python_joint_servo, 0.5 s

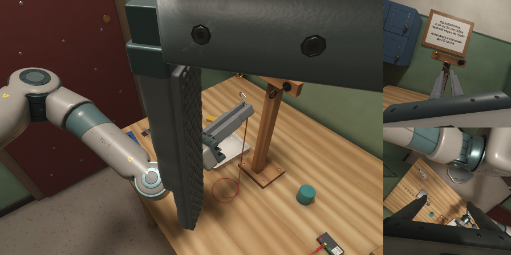R joints -1 132 57 124 -25 98 -117, 258 -255 1368, 0 0 -100, 0 100 0, 128. L joints 85 10 -111 116 -31 -80 -45, 633 -176 1145, 81 -55 21, -58 -70 42, 17. Torso joints 731. Camera 182 -219 1520, 67 26 -69, 32 -95 -5
right.servo_j([-0.012, 2.300, 0.995, 2.167, -0.434, 1.706, -2.044])
right.gripper.move(0.128)
left.servo_j([1.486, 0.166, -1.930, 2.016, -0.533, -1.388, -0.780])
left.gripper.move(0.017)
torso.move(0.731)

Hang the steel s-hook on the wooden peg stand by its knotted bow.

right.servo_j([-0.012, 2.299, 0.994, 2.168, -0.435, 1.706, -2.045])
left.servo_j([1.492, 0.135, -1.910, 1.986, -0.501, -1.368, -0.782])
left.gripper.move(0.000)
